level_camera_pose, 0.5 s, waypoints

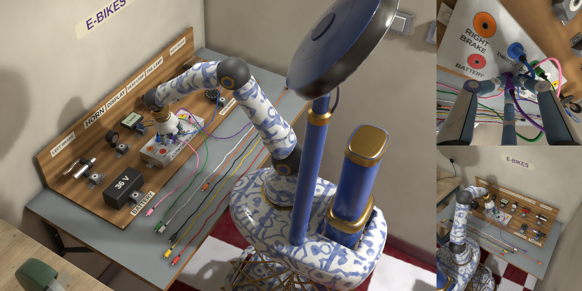R -185 1314 1310, 14 96 25, 36 -29 89, 8, tips 0 -14 145, 11 7 145, -8 4 144. Base. Camera 1387, -1 72 69, 100 1 0
R454828577514596525536471589008t500500500i500500500m500500500 B500500500

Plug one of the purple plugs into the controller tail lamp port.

R454829578514596525536471589000t500514493i483489488m516491489
